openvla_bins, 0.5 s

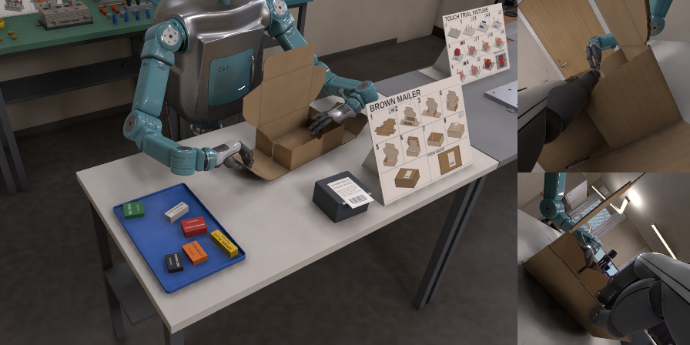R -41 -22 1441, 53 50 69, 63 -78 7, 0, tips 16 40 124, 22 52 125, 4 52 125. L 217 -129 1689, -50 77 39, 52 -9 85, 29, tips 53 -104 74, 27 -143 97, 4 -153 103. Base. Camera 905, 6 -80 -60

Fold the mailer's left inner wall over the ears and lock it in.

150 92 122 101 90 164 0 128 128 128 128 128 128 128 128 128 128 128 128 128 128 128 79 129 128 128 128 128 128 128 127 126 128 128 128
